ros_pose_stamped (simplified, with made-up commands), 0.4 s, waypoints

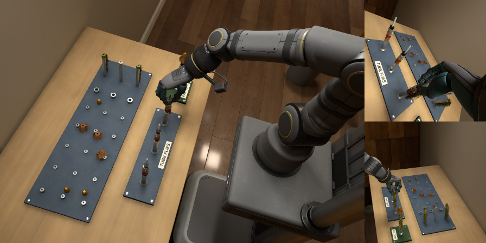R 398 -16 132, 0 0 -100, 90 43 0, 8, tips 12 28 105, 21 47 105, 5 48 106. Base. Camera 345 479 802, 0 -55 -84, -95 -25 16
pose: {position: {x: 0.3982, y: -0.0158, z: 0.1323}, orientation: {x: -0.535, y: -0.845, z: -0.001, w: 0.001}}
gripper: {position: 0.0075}
thumb: {thumb_x: 0.0125, thumb_y: 0.0278, thumb_z: 0.1048}
index: {index_x: 0.0207, index_y: 0.0474, index_z: 0.1054}
middle: {middle_x: 0.0054, middle_y: 0.0483, middle_z: 0.1059}
base: {forward: 0.0000, left: 0.0000, turn_left: 0.000}

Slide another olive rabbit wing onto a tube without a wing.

pose: {position: {x: 0.3978, y: -0.0162, z: 0.1523}, orientation: {x: -0.535, y: -0.845, z: -0.001, w: 0.001}}
gripper: {position: 0.0206}
thumb: {thumb_x: 0.0124, thumb_y: 0.0226, thumb_z: 0.1047}
index: {index_x: 0.0207, index_y: 0.0552, index_z: 0.1055}
middle: {middle_x: 0.0055, middle_y: 0.0560, middle_z: 0.1059}
base: {forward: 0.0001, left: -0.0001, turn_left: -0.001}
